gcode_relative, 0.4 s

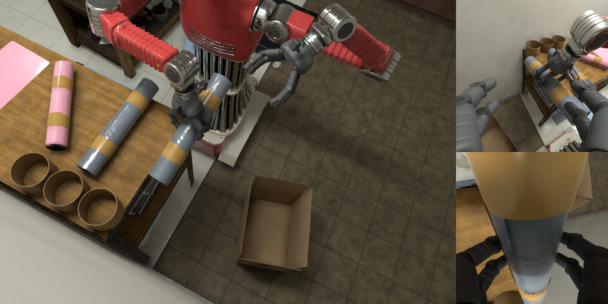R 541 145 928, 17 18 -97, 12 97 20, 61, tips 19 -39 146, 18 38 146, -18 40 146, -18 -40 146. L 423 309 1131, 71 -45 -55, -49 -87 7, 105, tips 18 62 147, 18 -59 148, -18 -59 148, -18 59 148. Camera 950 414 1851, -39 -13 -91, -45 89 7

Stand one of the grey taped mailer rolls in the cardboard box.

T1 G91 G1 X-31.8 Y53.3 Z2.3 A6.3 B13.6 C-4.0 S46.5
T2 G91 G1 X-11.5 Y15.0 Z3.4 A3.7 B5.7 C0.9 S111.5
T2 M100 (thumb) 0.0 4.6 -1.7
T2 M100 (index) 0.0 -8.6 -1.4
T2 M100 (middle) 0.0 -8.6 -1.4
T2 M100 (ring) 0.0 8.6 -1.4
